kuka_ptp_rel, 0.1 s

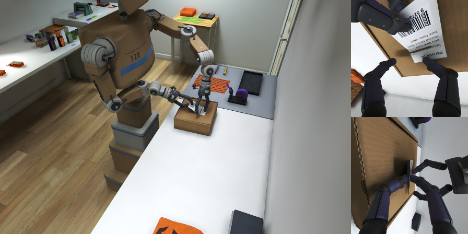R joints -1 -4 -60 99 48 -31 -6, 403 13 115, 86 27 -43, 44 2 90, 0, tips 0 -7 145, 0 5 146. L joints 85 -10 -109 41 -56 20 37, 477 -13 108, 2 -34 -94, 35 88 -31, 59, tips 0 38 146, 0 -38 147. Torso joints 553. Base. Camera 731 -1049 947, -29 71 -64, 93 38 0

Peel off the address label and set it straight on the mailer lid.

R: GRIP(0.2)
R: SET_thumb({thumb_x 0.0, thumb_y -2.6, thumb_z 0.8})
R: SET_index({index_x 0.0, index_y 5.4, index_z 2.6})
L: GRIP(62.9)
